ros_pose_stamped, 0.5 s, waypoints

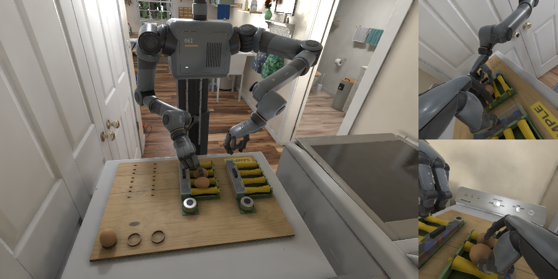R 494 -103 1003, 30 39 -87, 95 -19 24, 27, tips 16 17 124, 26 76 125, 6 45 64, -14 43 57. L 490 46 1069, 1 -2 -100, 7 100 -2, 24, tips 17 -26 124, 25 -67 125, 6 -67 124, -13 -41 66. Base. Camera 1093 -257 1546, -80 25 -55, 27 96 5
right_pose: {position: {x: 0.4938, y: -0.1033, z: 1.0030}, orientation: {x: -0.732, y: -0.632, z: -0.249, w: 0.053}}
right_gripper: {position: 0.0268}
right_thumb: {thumb_x: 0.0163, thumb_y: 0.0168, thumb_z: 0.1238}
right_index: {index_x: 0.0261, index_y: 0.0755, index_z: 0.1252}
right_middle: {middle_x: 0.0056, middle_y: 0.0445, middle_z: 0.0641}
right_ring: {ring_x: -0.0135, ring_y: 0.0429, ring_z: 0.0570}
left_pose: {position: {x: 0.4904, y: 0.0463, z: 1.0689}, orientation: {x: 0.033, y: 0.999, z: -0.011, w: 0.007}}
left_gripper: {position: 0.0244}
left_thumb: {thumb_x: 0.0171, thumb_y: -0.0259, thumb_z: 0.1237}
left_index: {index_x: 0.0253, index_y: -0.0671, index_z: 0.1249}
left_middle: {middle_x: 0.0056, middle_y: -0.0666, middle_z: 0.1244}
left_ring: {ring_x: -0.0131, ring_y: -0.0405, ring_z: 0.0663}
base: {forward: 0.0000, left: 0.0000, turn_left: 0.000}

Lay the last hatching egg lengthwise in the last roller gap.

right_pose: {position: {x: 0.5378, y: -0.1810, z: 1.0326}, orientation: {x: -0.713, y: -0.687, z: -0.108, w: -0.087}}
right_gripper: {position: 0.0335}
right_thumb: {thumb_x: 0.0163, thumb_y: 0.0119, thumb_z: 0.1238}
right_index: {index_x: 0.0261, index_y: 0.0802, index_z: 0.1252}
right_middle: {middle_x: 0.0056, middle_y: 0.0435, middle_z: 0.0749}
right_ring: {ring_x: -0.0134, ring_y: 0.0409, ring_z: 0.0657}
left_pose: {position: {x: 0.4907, y: 0.0459, z: 1.0691}, orientation: {x: 0.033, y: 0.999, z: -0.011, w: 0.006}}
left_gripper: {position: 0.0242}
left_thumb: {thumb_x: 0.0169, thumb_y: -0.0260, thumb_z: 0.1238}
left_index: {index_x: 0.0254, index_y: -0.0670, index_z: 0.1249}
left_middle: {middle_x: 0.0056, middle_y: -0.0664, middle_z: 0.1237}
left_ring: {ring_x: -0.0133, ring_y: -0.0406, ring_z: 0.0658}
